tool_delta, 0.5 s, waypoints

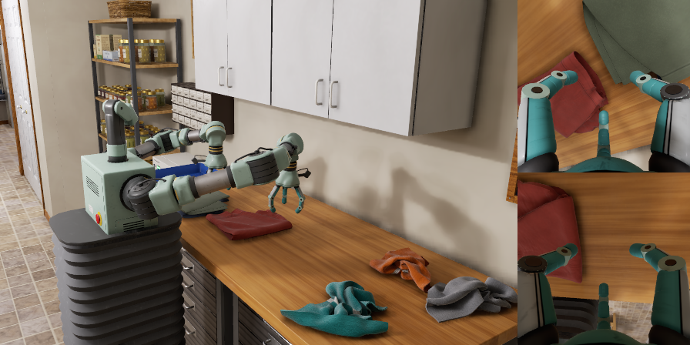R 102 619 1700, -5 100 8, 1 8 -100, 85, tips 0 -51 146, 44 25 146, -44 25 147. L -177 634 1979, -1 100 1, -53 -1 85, 85, tips 0 51 147, 44 -25 147, -44 -25 147. Base. Camera 765, 0 28 96, 100 -1 0

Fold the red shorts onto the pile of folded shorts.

R503421534508498459501t500500500i500500500m500500500 L524304515487500503501t500500500i500500500m500500500 B500500500
